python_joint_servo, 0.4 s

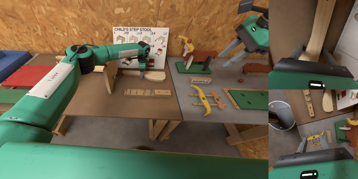R joints 145 66 -119 117 -63 87 140, 477 -321 323, 17 16 -97, 98 -6 17, 44. L joints 89 3 -104 53 -83 77 140, 727 -17 14, 1 -1 -100, 100 1 1, 76. Torso joints 602. Base. Camera 132 3 538, 63 4 -77, 6 -100 0
right.servo_j([2.533, 1.155, -2.085, 2.046, -1.106, 1.514, 2.451])
right.gripper.move(0.044)
left.servo_j([1.548, 0.047, -1.812, 0.921, -1.442, 1.352, 2.440])
left.gripper.move(0.076)
torso.move(0.602)
base.move(0.000, 0.000, 0.000)

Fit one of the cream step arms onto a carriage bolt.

left.servo_j([1.544, 0.047, -1.813, 0.922, -1.444, 1.347, 2.442])
